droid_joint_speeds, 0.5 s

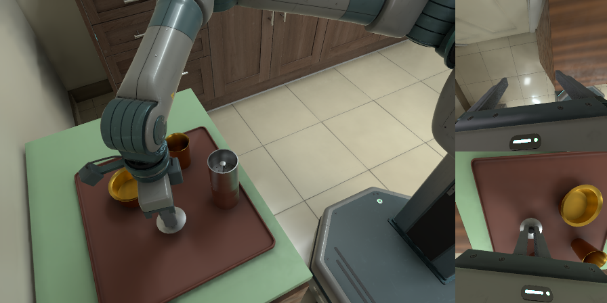R joints 102 32 -110 88 -79 77 -117, 674 -199 774, 1 0 -100, -17 -99 0, 14. L joints 101 50 -93 57 93 -98 6, 703 545 870, 0 0 -100, 0 -100 0, 128. Torso joints 518. Base. Camera 664 122 1326, -23 -59 -77, -91 41 -4

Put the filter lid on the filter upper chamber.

[0.30, 0.13, 0.11, 0.23, 0.20, 0.26, 0.10, 0.95, 0.00, 0.00, 0.00, 0.00, 0.00, 0.00, 0.00, 0.00, 0.000, 0.000, 0.000, 0.000]
